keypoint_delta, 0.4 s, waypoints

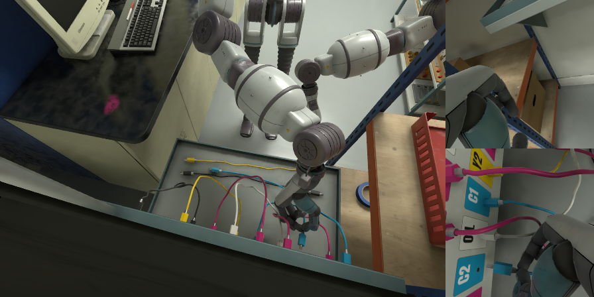R 176 635 79, 39 55 -74, -65 73 20, 0, tips 24 53 133, 27 70 136, 9 56 78. L 291 837 522, 0 100 0, -34 0 94, 16, tips 24 -32 133, 25 -84 135, 9 -54 93. Base. Camera 1539, -7 88 46, 100 7 0

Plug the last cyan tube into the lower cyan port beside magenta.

R500501501t506525483i506476483m500500500 L500500499497500505501500497t500500500i500500500m500500501 B500500500
